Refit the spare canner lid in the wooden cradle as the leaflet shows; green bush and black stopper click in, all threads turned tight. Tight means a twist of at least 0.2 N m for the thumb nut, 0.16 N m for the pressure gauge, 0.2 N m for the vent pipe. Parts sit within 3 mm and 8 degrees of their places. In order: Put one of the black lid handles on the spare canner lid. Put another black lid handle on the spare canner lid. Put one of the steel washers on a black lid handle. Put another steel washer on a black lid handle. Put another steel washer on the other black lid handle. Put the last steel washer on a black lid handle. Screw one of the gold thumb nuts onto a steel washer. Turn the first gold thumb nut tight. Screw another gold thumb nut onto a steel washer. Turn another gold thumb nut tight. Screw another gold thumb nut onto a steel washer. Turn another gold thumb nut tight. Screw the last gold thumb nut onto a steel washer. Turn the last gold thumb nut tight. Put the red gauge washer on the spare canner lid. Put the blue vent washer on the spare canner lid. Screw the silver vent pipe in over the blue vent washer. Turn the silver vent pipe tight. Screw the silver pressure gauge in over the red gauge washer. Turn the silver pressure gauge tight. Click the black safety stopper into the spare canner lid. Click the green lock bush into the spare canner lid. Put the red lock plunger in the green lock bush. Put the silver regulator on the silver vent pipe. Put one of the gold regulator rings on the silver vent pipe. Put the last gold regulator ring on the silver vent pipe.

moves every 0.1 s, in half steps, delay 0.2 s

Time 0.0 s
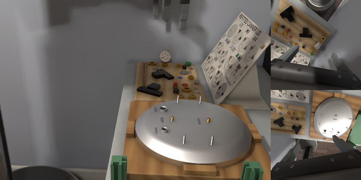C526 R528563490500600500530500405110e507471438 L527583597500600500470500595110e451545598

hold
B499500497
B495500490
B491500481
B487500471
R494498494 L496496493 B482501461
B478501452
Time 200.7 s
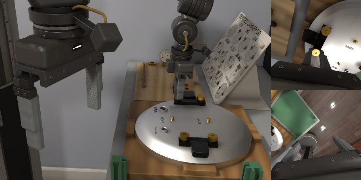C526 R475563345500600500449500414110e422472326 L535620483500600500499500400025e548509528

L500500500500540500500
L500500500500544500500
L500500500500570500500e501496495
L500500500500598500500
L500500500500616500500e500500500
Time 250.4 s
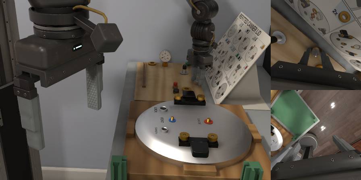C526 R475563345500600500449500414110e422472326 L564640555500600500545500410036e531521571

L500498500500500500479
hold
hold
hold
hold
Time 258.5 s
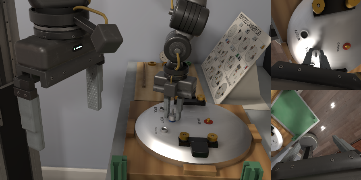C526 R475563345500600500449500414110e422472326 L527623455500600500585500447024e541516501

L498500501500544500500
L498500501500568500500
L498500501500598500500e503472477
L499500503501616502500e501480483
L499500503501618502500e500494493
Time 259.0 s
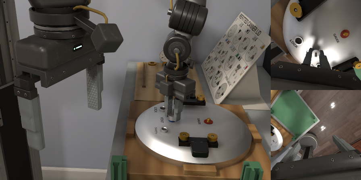C526 R475563345500600500449500414110e422472326 L527623455500600500549500413024e542512498

L499500503500620500500e501498497
L500500500500614500500e500500500
L500500500500590500500
L500500500500562500500
L500500500500544500500e500502504
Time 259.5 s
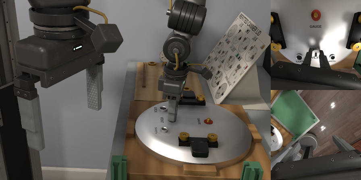C526 R475563345500600500449500414110e422472326 L527623455500600500458500409024e542511497

L500500500501540502500
L500500500501538502500e500504504
L500500500500544500500
L500500500498570501500e500502504
L500500500498598501500e499502503
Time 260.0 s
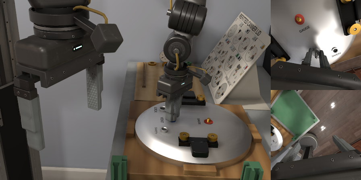C526 R475563345500600500449500414110e422472326 L527623455500600501428500431024e542511496

L500500500498614501500e500502504
L500500500498618501500e501500502
L500500500498620501500e501502502
L500500500498618501500e500500500
L500500500498620501500e500500500
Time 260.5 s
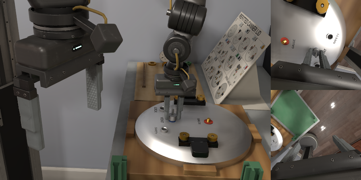C526 R475563345500600500449500414110e422472326 L527623455500600500404500527024e542511497

L500500500498616501500e500504504
L500500500500596500500
L500500500500572500500
L500500500500542500500
hold
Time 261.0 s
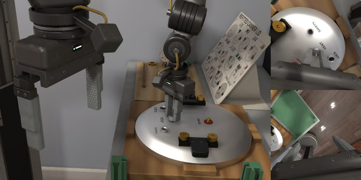C526 R475563345500600500449500414110e422472326 L527623455500600500450500586024e542511496

hold
hold
L500500500500500500510
L500500500500500500509
hold
hold
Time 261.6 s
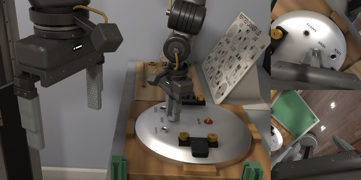C526 R475563345500600500449500414110e422472326 L527623455500600500457500590028e542510496

L498500501500488500500
L498500501500466500500
L500500500500436500500
L501500502500408500500
L498500501500388500500
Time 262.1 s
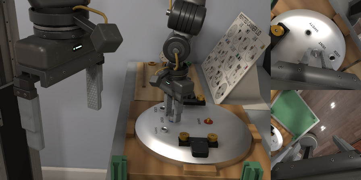C526 R475563345500600500449500414110e422472326 L527623455500600500438500579033e542512497

L500500500502382499500
L500500500502382499500
L500500500500384500500
L500500500500382500500
L500500500500382500500
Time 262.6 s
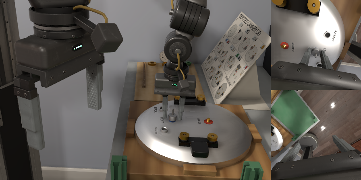C526 R475563345500600500449500414110e422472326 L527623455500600500400500491033e541519503

L498502501500382500500
L498502501500382500500
L501500502502380499500
L500498500502380499500
L500500500502382499500
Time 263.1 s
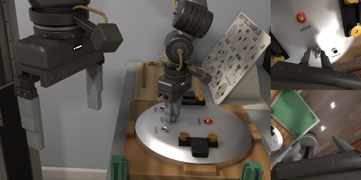C526 R475563345500600500449500414110e422472326 L527623455499600500455500411033e538527508

L500502500500384500500
L500500500500384500500e489520509
L498500501500382500500e497506502
L500500500502382499500e501500497
L500500500502382499500e501500497
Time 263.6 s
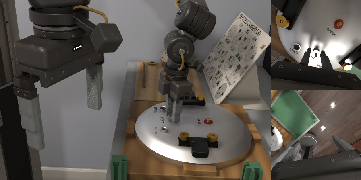C526 R475563345500600500449500414110e422472326 L527624455499600500553500415033e535532511

L499500498500382500500e500502500
L498500501500380500500e498502501
L498500501500382500500e500498500
L500500500500382500500
L500498500500382500500e500500500
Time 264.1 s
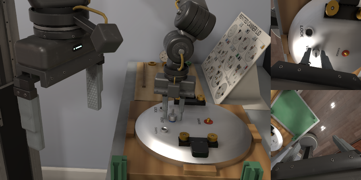C526 R475563345500600500449500414110e422472326 L527624455500600500599500510033e535533510

L500500500500382500500e500502500
L502498499502394499500
L500500500500414500500
L500500500500444500481
L499500503500474500500
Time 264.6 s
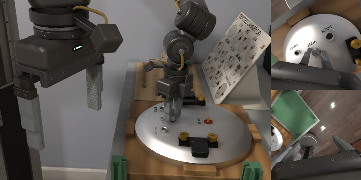C526 R475563345500600500449500414110e422472326 L527623454500600500560500580033e534534511

hold
L500500500
hold
hold
L500500500500512500500
L500500500500534500500e512478493
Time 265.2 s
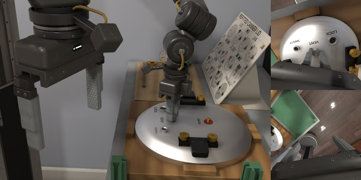C526 R475563345500600500449500414110e422472326 L527623455500600500550500586024e534535511

L500500500500564500500e519466486
L500500500500592500500
L500500500500610500500
L500500500500618500500
L500500500500620500500
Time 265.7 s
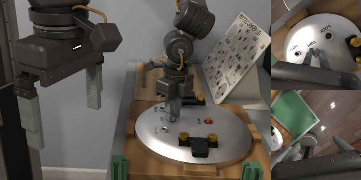C526 R475563345500600500449500414110e422472326 L527623455500600500590500544024e537529509

L500500500500618500500
L500500500500618500500
L500500500501618502500
L497500499501620502500
L497500499500618500500e509470480
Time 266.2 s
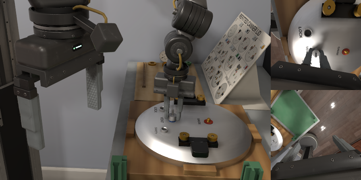C526 R475563345500600500449500414110e422472326 L527624455500600500589500455024e539523506

L497500499500618500500
L498500501501618502500
L498500501501620502500e506468475
L498500501501620502500
L498500501500618500500
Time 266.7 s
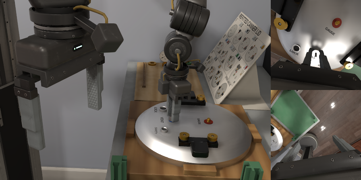C526 R475563345500600500449500414110e422472326 L527624455500600500509500400024e541516501

L498500501500618500500
L498500501500620500500e500490488
L498500501501618502500e499498498
L498500501501618502500e499500498
L498500501500618500500e500502500
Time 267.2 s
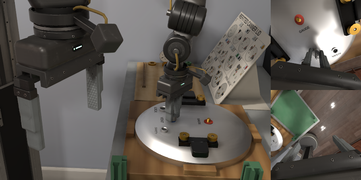C526 R475563345500600500449500414110e422472326 L527624454500600500414500450024e542512497

L498500501498618501500e501506506
L498500501498616501500e501500502
L499500503500618500500e500500500
L499500503500618500500e498504501
L499500503501606502500
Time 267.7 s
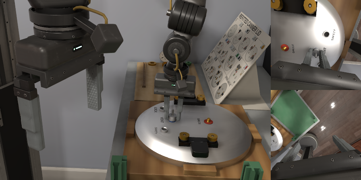C526 R475563345500600500449500414110e422472326 L527624454500600500407500538024e542511497

L499500503500586500500e500494493
L501500502500554500500
L501500502500526500500
hold
hold
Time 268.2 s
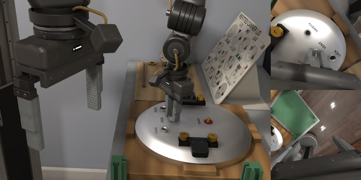C526 R475563345500600500449500414110e422472326 L527624455500600500456500590024e542510496

hold
L501500502500500500510
L501500502500500500509
hold
hold
hold
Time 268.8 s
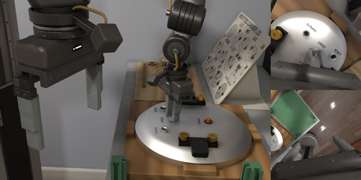C526 R475563345500600500449500414110e422472326 L527624455500600500457500590031e542510496

hold
L499500498500488500500
L499500498500466500500
L500500500500436500500
L499500503500408500500
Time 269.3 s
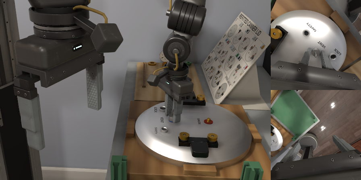C526 R475563345500600500449500414110e422472326 L527624454500600500448500585033e542511496

L498500501500388500500
L500500500500382500500
L500500500500382500500
L499500498500382500500
L500500500502382499500
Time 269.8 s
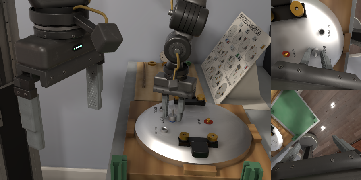C526 R475563345500600500449500414110e422472326 L527624455500600500401500512033e541518502

L500500500502382499500
L500502500500380500500
L500502500500382500500
L498500501500382500500e489524513
L500500500500380500500
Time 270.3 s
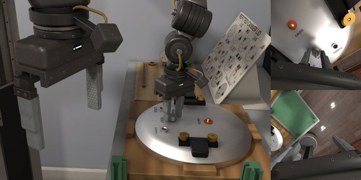C526 R475563345500600500449500414110e422472326 L527624455500600500430500428033e538526507

L500500500500382500500
L500500500502382499500
L500500500502382499500
L498500501500380500500e493512504
L500500500500382500500
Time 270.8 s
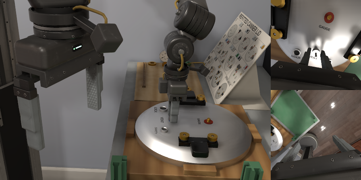C526 R475563345500600500449500414110e422472326 L527624455500600500534500406033e535532510

L500498500500382500500e501498497
L498500501502380499500e499500498
L500500500502382499500e502496496
L500500500500384500500e502498499
L502500499500382500500e502498499
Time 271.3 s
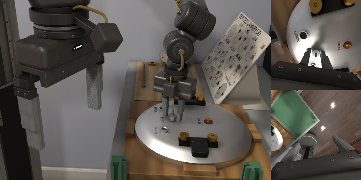C526 R475563345500600500449500414110e422472326 L527624455500600500596500471033e535533510

L500500500500380500500e498502501
L498500501500382500500e498504501
L498500501500394500500
L500500500500416500500
L500500500500444500481
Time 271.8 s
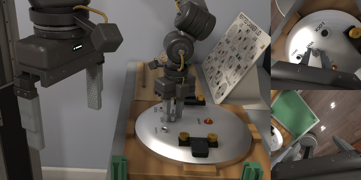C526 R475563345500600500449500414110e422472326 L527624455500600500576500565033e535534511

L500500500500474500500
hold
hold
hold
hold
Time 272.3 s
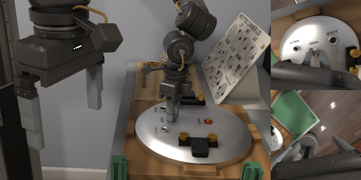C526 R475563345500600500449500414110e422472326 L527624455500600500550500587024e534535511

L500500500500512500500
L500500500500534500500
L500500500500564500500
L500500500500592500500e515474491
L500500500500610500500
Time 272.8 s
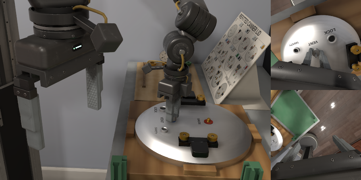C526 R475563345500600500449500414110e422472326 L527624455500600500574500568024e534534511

L500500500500618500500
L500500500500620500500
L500500500500620500500
L500500500500618500500e512470486
L500500500500616500500
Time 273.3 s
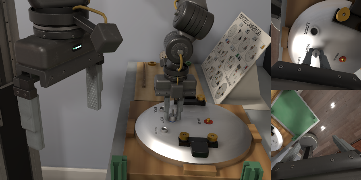C526 R475563345500600500449500414110e422472326 L527624455500600500596500474024e538528508

L500500500500618500500
L500500500500618500500
L498500501501618502500e510468478
L498500501501618502500
L498500501501618502500
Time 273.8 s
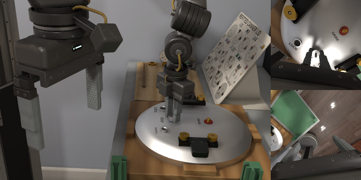C526 R475563345500600500449500414110e422472326 L527624455500600500538500408024e540520504

L498500501501618502500
L498500501500618500500e504466472
L498500501500618500500
L498500501500620500500e501482483
L498500501500618500500e500500500
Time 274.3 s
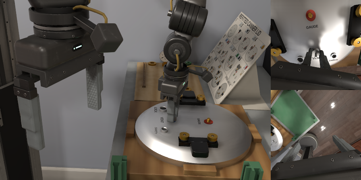C526 R475563345500600500449500414110e422471326 L527624455500600500441500419024e542512497

L498500501500620500500e500500500
L498500501500618500500e499500498
L498500501501618502500e500502500
L498500501501616502500e500500500
L498500501500618500500e500498500
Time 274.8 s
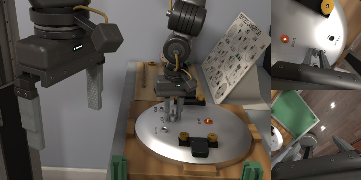C526 R475563345500600500449500414110e422472326 L527624455500600500402500518024e542512497

L500500500501620502500e499502503
L500500500501606502500
L500500500501584502500
L500500500500556500500
L500500500500526500500
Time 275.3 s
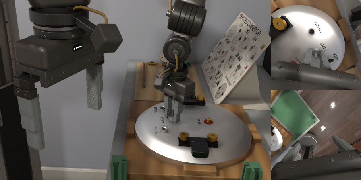C526 R475563345500600500449500414110e422472326 L527624455500600500446500584024e541511496

hold
hold
hold
L500500500500500500510
L500500500500500500509
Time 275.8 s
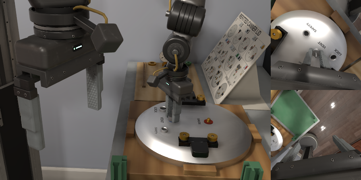C526 R475563345500600500449500414110e422472326 L527624455500600500456500590024e542510495

hold
hold
L500498500500488500500
L498498501500466500500
L499500503500434500500
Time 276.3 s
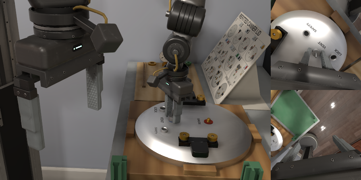C526 R475563345500600500449500414110e422472326 L527624454500600500454500589033e542510495

L500500500500404500500
L501500502500386500500
L500500500500382500500
L499500503500378500500
L500500500500380500500
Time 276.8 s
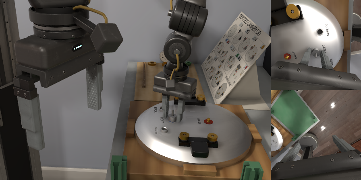C526 R475563345500600500449500414110e422472326 L527624455500600500404500529033e541516501

L500500500500378500500
L500500500500378500500
L500500500502378499500
L500500500502378499500
L498500501500378500500
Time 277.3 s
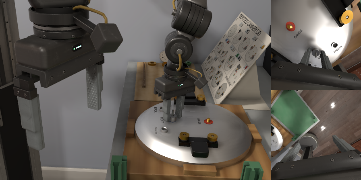C526 R475563345500600500449500414110e422472326 L527624455500600500434500425033e539524506

L500500500500378500500
L500502500502380499500
L500502500502380499500
L498500501500380500500e489520509
L500500500500378500500e498506504
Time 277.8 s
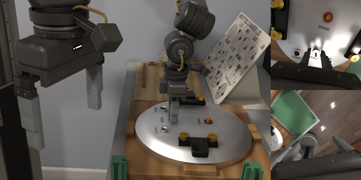C526 R475563345500600500449500414110e422472326 L527624455500600500522501403033e535532510

L500500500500376500500
L500500500502378499500e499500498
L498500501502380499500e501498497
L499498498500378500500e501496497
L500500500500390500500e501500502
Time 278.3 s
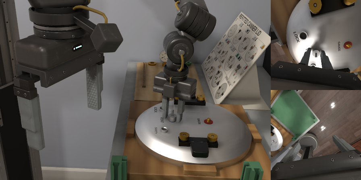C526 R475563345500600500449500414110e422472326 L527624455500600500596500470033e535533510

L501500502500412500500e502496499
L501500502500444500481
L500498500500474500500
L500500500500492500500
hold
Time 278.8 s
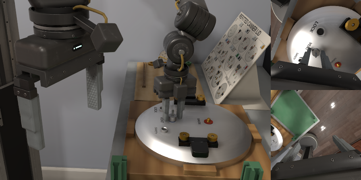C526 R475563345500600500449500414110e422472326 L527624455500600500594500534030e535533511

hold
hold
L500500500500512500500
L500500500500534500500
L500500500500566500500
L500500500500596500500
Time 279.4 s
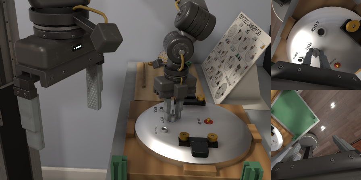C526 R475563345500600500449500414110e422472326 L527624455500600500596500529024e535533510

L500500500500614500500e517470485
L499500498500620500500
L499500498500620500500
L499500498500622500500
L497500499498622501500
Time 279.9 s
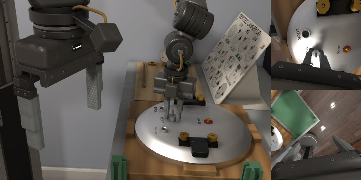C526 R475563345500600500449500414110e422472326 L527624455500600500584500446024e538526507

L497500499498622501500e511466479
L498500501500622500500
L498500501500622500500
L498500501500622500500
L498500501500622500500
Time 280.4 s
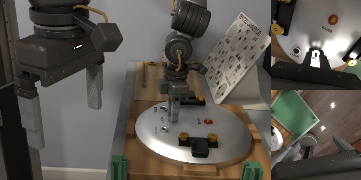C526 R475563345500600500449500414110e422472326 L527624455500600500495500400024e541519502

L498500501501620502500
L498500501501622502500
L498500501500622500500e502480480
L498500501500622500500e500492493
L498500501500622500500e500500500
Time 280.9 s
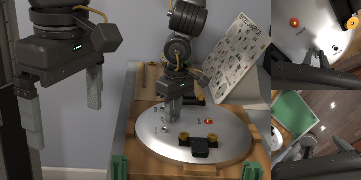C526 R475563345500600500449500414110e422472326 L527624454500600500407500464024e542512497

L498500501500622500500e500500500
L500500500500466500500e500500500
hold
hold
hold
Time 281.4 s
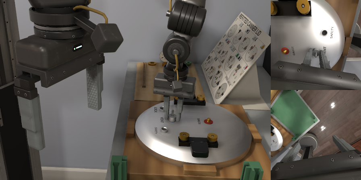C526 R475563345500600500449500414110e422472326 L527624455500600500400500498023e542512497

hold
L500500500498514501500
L500500500498528501500e501502506
L500500500498536501500e501508509
L500500500500536500500
